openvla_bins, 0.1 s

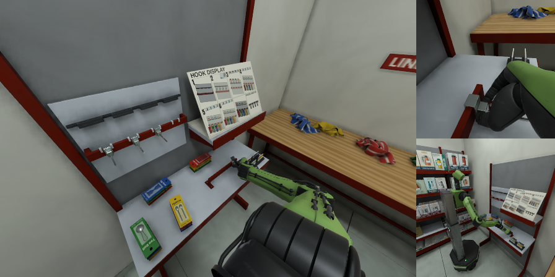R 174 168 897, -41 33 85, 75 -41 52, 5, tips 15 32 124, 15 61 125, 6 44 70, -10 40 62. Base. Head -44 38. Camera 733, 0 -79 -62

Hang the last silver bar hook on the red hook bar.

128 127 128 128 128 128 0 128 128 128 128 128 128 128 128 127 128 128 127 128 128 128 128 128
